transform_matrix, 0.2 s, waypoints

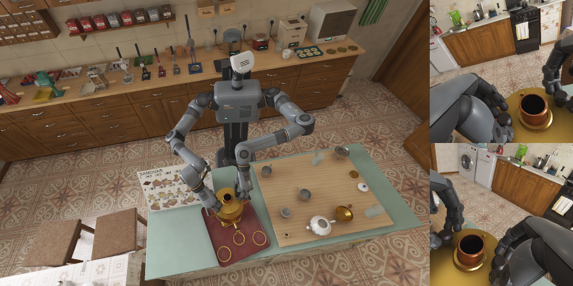R 683 -132 280, -14 30 -94, 90 43 0, 23, tips 17 27 123, 25 66 124, 6 67 124, -14 43 56. L 639 -30 282, 15 -32 -94, -91 -42 0, 24, tips 17 -27 123, 25 -69 125, 6 -67 124, -14 -42 56. Base. Camera 1034 -64 1238, -60 -7 -80, -1 100 -8
right matrix: -0.403 0.904 -0.144 0.683 0.852 0.428 0.303 -0.132 0.335 -0.001 -0.942 0.280; gripper: 0.023; thumb: 0.017 0.027 0.123; index: 0.025 0.066 0.124; middle: 0.006 0.067 0.124; ring: -0.014 0.043 0.056
left matrix: 0.399 -0.905 0.147 0.639 -0.849 -0.425 -0.315 -0.030 0.348 0.001 -0.938 0.282; gripper: 0.024; thumb: 0.017 -0.027 0.123; index: 0.025 -0.069 0.125; middle: 0.006 -0.067 0.124; ring: -0.014 -0.042 0.056
base: 0.000 0.000 0.000

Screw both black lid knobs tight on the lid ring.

right matrix: -0.842 0.448 -0.300 0.684 0.421 0.894 0.154 -0.131 0.337 0.004 -0.941 0.282; ring: -0.013 0.042 0.056
left matrix: 0.841 -0.445 0.307 0.641 -0.418 -0.895 -0.152 -0.031 0.343 0.000 -0.939 0.282; gripper: 0.025; thumb: 0.017 -0.026 0.123; middle: 0.006 -0.066 0.124; ring: -0.013 -0.041 0.063
